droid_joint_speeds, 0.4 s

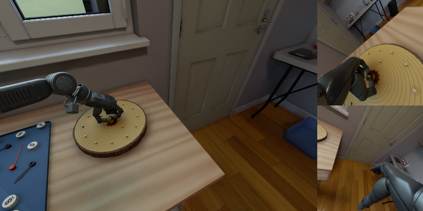R joints 169 81 -89 114 -72 116 -142, 300 -379 362, 1 0 -100, 100 0 1, 96, tips 15 -12 123, 21 106 124, 4 106 125, -13 107 122, -28 104 102. L joints 113 52 -109 89 117 -48 -36, 578 222 36, 1 1 -100, -49 87 1, 12, tips 17 -28 107, 18 -64 108, 7 -45 63, -10 -43 56, -22 -41 51. Torso joints 157. Base. Head 3 29. Camera 187 4 462, 75 5 -66, 5 -100 -1

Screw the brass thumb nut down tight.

[0.00, 0.00, 0.00, 0.00, 0.00, 0.00, 0.00, 0.00, 0.000, 0.000, 0.000, 0.000, 0.000, 0.000, 0.000, 0.000, 0.000, 0.000, 0.000, 0.000, 0.000, 0.000, 0.000, -0.31, -0.58, 0.38, -1.09, 0.52, -1.43, -2.10, 1.00, 0.000, 0.000, 0.000, 0.000, 0.000, 0.000, 0.000, 0.000, 0.000, 0.000, 0.000, 0.000, 0.000, 0.000, 0.000, 0.001, 0.000, 0.000, 0.000, 0.00, 0.00]
